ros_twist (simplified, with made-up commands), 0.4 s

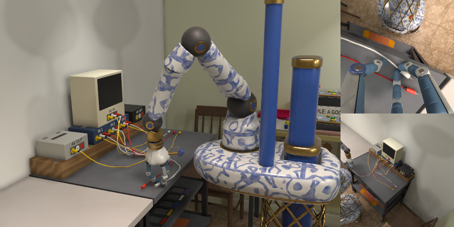R 328 168 16, -3 -17 -98, 18 97 -18, 21, tips 0 -34 147, 9 6 146, -10 5 146. Base. Camera -211 1329 608, 38 -89 -25, -92 -39 -2

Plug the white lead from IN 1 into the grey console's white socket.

twist: {linear: {x: 0.000, y: 0.000, z: 0.000}, angular: {x: 0.00, y: 0.00, z: 0.00}}
gripper: {position: 0.023}
thumb: {thumb_x: 0.000, thumb_y: 0.000, thumb_z: 0.000}
index: {index_x: -0.011, index_y: -0.009, index_z: -0.008}
middle: {middle_x: 0.016, middle_y: -0.003, middle_z: -0.008}
cmd_vel: {linear: {x: 0.000, y: 0.000}, angular: {z: 0.000}}
